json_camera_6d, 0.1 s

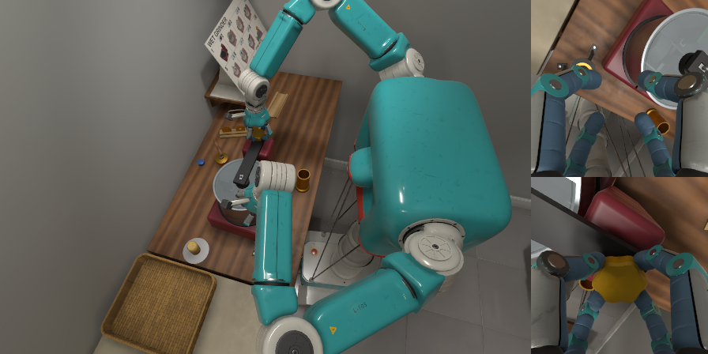R -26 -149 983, 4 52 85, 55 -72 42, 37, tips 0 -25 122, 25 0 122, 0 25 122, -25 0 122. L -30 86 752, -23 39 89, -86 -51 0, 46, tips 0 30 123, 30 0 123, 0 -30 123, -30 0 123. Base. Camera 1885, -5 -52 -85
{"right": {"position": [-0.026, -0.149, 0.983], "rotation": [-0.834, -0.454, 0.314, 0.550, -0.722, 0.419], "gripper": 0.037, "thumb": [0.000, -0.025, 0.122], "index": [0.025, 0.000, 0.122], "middle": [0.000, 0.025, 0.122], "ring": [-0.025, 0.000, 0.122]}, "left": {"position": [-0.030, 0.086, 0.752], "rotation": [-0.458, 0.768, -0.447, -0.859, -0.511, 0.002], "gripper": 0.046, "thumb": [0.000, 0.030, 0.123], "index": [0.030, 0.000, 0.123], "middle": [0.000, -0.030, 0.123], "ring": [-0.030, 0.000, 0.123]}, "base": [0.000, 0.000, 0.000]}

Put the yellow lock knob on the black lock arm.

{"right": {"position": [-0.025, -0.148, 0.984], "rotation": [-0.801, -0.495, 0.337, 0.598, -0.696, 0.399], "gripper": 0.021, "thumb": [0.000, 0.006, 0.102], "index": [-0.018, -0.001, 0.089], "middle": [0.000, -0.016, 0.091], "ring": [0.017, -0.001, 0.091]}, "left": {"position": [-0.029, 0.087, 0.752], "rotation": [-0.458, 0.768, -0.447, -0.859, -0.511, 0.003], "gripper": 0.046, "thumb": [0.000, 0.030, 0.123], "index": [0.030, 0.000, 0.123], "middle": [0.000, -0.030, 0.123], "ring": [-0.030, 0.000, 0.123]}, "base": [0.000, 0.000, 0.000]}
